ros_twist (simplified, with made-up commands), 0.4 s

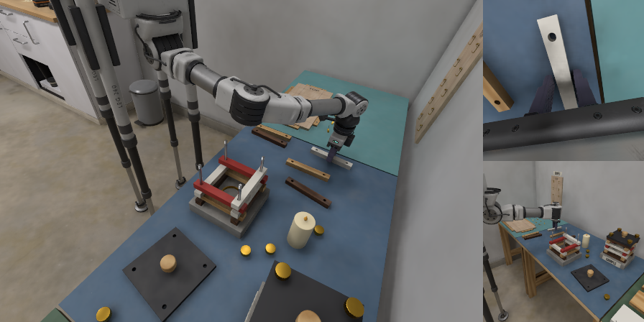R 727 383 20, -1 1 -100, -24 97 1, 31. Base. Camera 985 -347 613, -52 51 -69, 66 75 6

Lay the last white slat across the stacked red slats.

twist: {linear: {x: 0.000, y: -0.001, z: -0.004}, angular: {x: 0.00, y: 0.00, z: 0.00}}
gripper: {position: 0.013}
cmd_vel: {linear: {x: 0.000, y: 0.000}, angular: {z: 0.000}}
